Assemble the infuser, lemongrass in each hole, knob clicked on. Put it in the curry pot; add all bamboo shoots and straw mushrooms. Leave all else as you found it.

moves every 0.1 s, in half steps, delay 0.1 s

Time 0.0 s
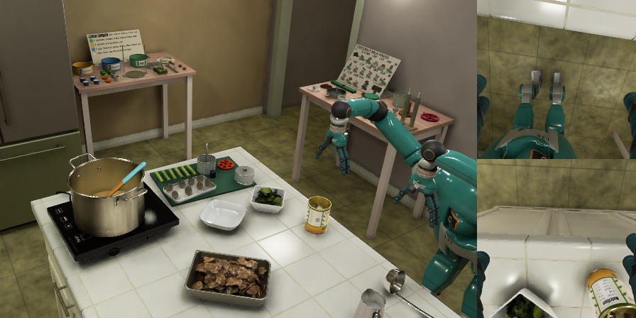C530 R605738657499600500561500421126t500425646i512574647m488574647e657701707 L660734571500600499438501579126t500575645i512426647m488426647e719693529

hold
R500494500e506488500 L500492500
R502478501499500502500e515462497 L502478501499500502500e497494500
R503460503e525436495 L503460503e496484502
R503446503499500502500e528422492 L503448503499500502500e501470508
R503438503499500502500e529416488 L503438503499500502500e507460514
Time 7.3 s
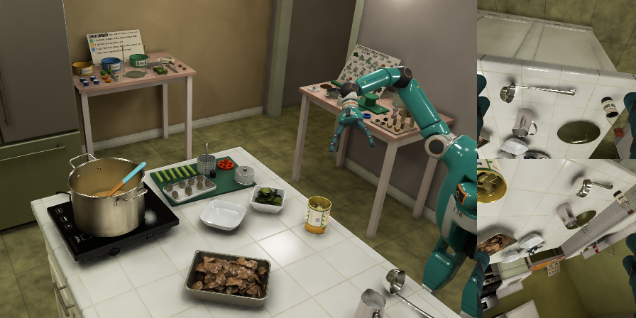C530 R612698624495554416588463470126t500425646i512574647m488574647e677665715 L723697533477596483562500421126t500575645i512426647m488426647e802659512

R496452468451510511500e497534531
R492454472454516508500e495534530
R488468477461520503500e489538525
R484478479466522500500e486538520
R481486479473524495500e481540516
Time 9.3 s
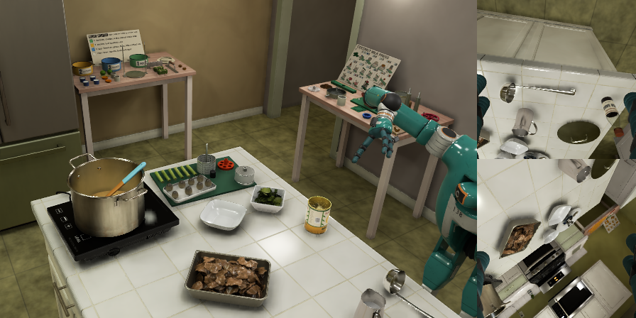C530 R620693594460554426545441433126t500425646i512574647m488574647e652686707 L723697533477596483562500421126t500575645i512426647m488426647e802659512

R575510511541482493500e488472461
R574504518538482496500e493470465
R570500523537484497500e496468468
R563498528535484499500e499468470
R556496530533484502500e502470473
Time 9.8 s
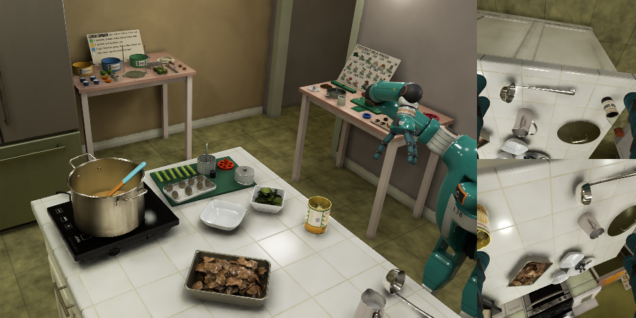C530 R644696598475582448553467422126t500425646i512574647m488574647e650678697 L723698533477596483562500421126t500575645i512426647m488426647e802659512

R549494532530486502500e504472474
R542494531528488501500e507476477
R535494527524490502500e506476481
R529494525521490503500e506480484
R523492522519492503500e508484488 Le502500501
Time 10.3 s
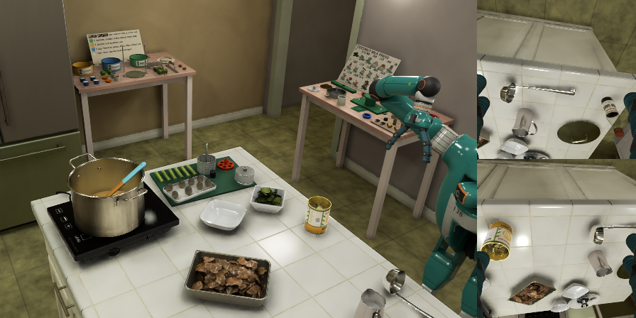C530 R657695607479593470564490424126t500425646i512574647m488574647e651671691 L723698533477596483562500421126t500575645i512426647m488426647e802659512

R517494517514494502500
R511498512509496502500
R506494505503498503500
R503500503
hold
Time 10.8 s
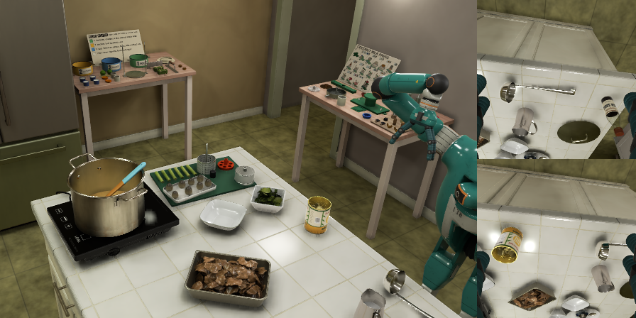C530 R661693612478595480568500426126t500425646i512574647m488574647e652668688 L723697533477596483562500421126t500575645i512426647m488426647e803659513

hold
hold
B501499496
B503496489
B505492481
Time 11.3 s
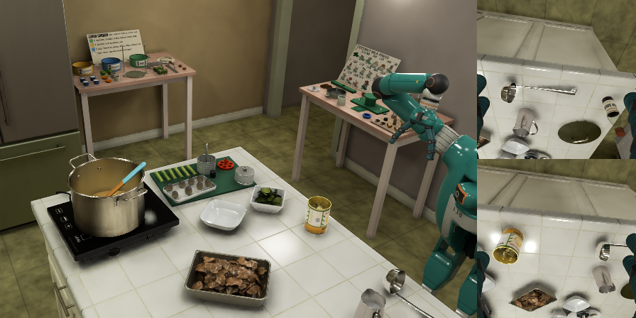C530 R661693613478595480567500426126t500425646i512574647m488574647e652668689 L722697534477596483561500421126t500575645i512426647m488426647e802659512

B506488472
B508485464
B510483457
B511480450
B512477443
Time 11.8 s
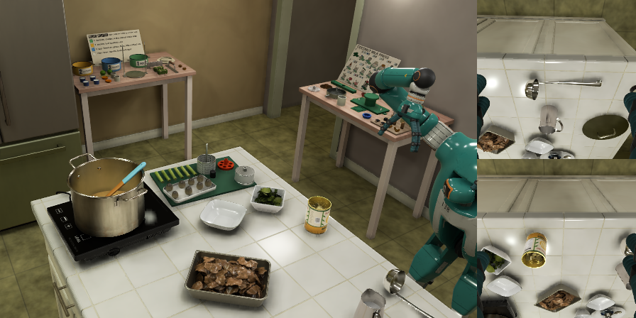C530 R653693627476595482558500419126t500425646i512574647m488574647e654668704 L705697541475596486552500414126t500575645i512426647m488426647e781659511

B514475438
B515473433
B515470428
B516469425
B516468422
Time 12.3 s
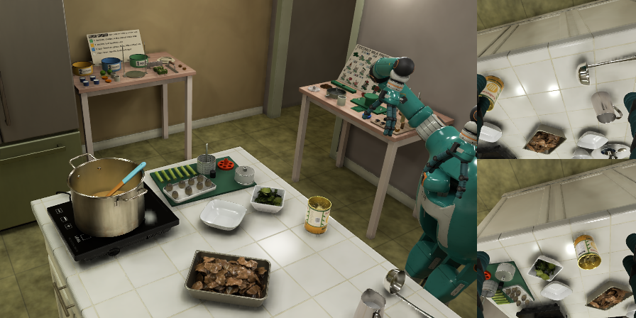C530 R642693664472595490534500406126t500425646i512574647m488574647e662668735 L669698567473596493526500403126t500575645i512426647m488426647e739659516

B517467420
B517467420
B517467420
B517468420
B516469422
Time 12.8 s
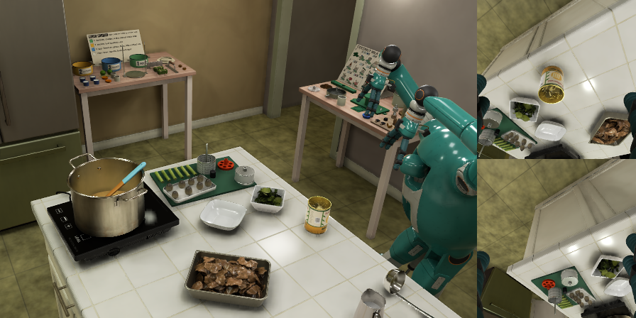C530 R642693707470595499503500400126t500425646i512574647m488574647e683668768 L638698607472596502495500400126t500575645i512426647m488426647e690659537

B516469425
B515470428
B514473433
B513475438
B513477443
